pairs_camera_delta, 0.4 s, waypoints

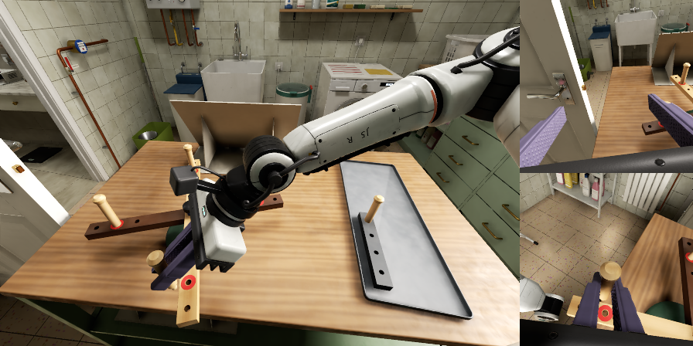R -161 168 338, -66 70 27, -33 -60 73, 16. L -492 32 231, -11 -24 96, 99 -8 10, 128. Base. Camera 502, 0 -78 -63

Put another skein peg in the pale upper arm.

R: position x=+20 y=+2 z=+21 rotation rx=-0.1 ry=+0.2 rz=+0.1 grip=-16 | L: position x=+1 y=+0 z=+0 rotation rx=+0.1 ry=+0.0 rz=+0.1 | base forward=-1 left=+0 turn_left=+0.0
